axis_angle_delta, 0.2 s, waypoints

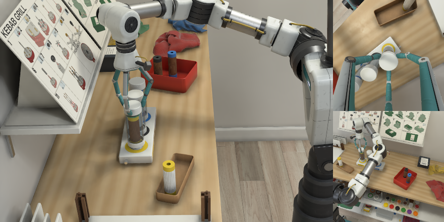R 631 1 194, 0 0 -100, 91 41 0, 52, tips 0 -33 199, 29 16 199, -27 17 199. Base. Camera 401 1331 1042, 8 -84 -54, -100 -6 -5

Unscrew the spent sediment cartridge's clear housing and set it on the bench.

position: 0.0 0.0 2.6; rotation: -0.14 0.03 -0.99 0.1; gripper: 3.7; thumb: 0.0 1.3 -0.3; index: -1.8 -1.1 -0.5; middle: 1.6 -1.0 -0.4
base: 0.0 0.0 0.0
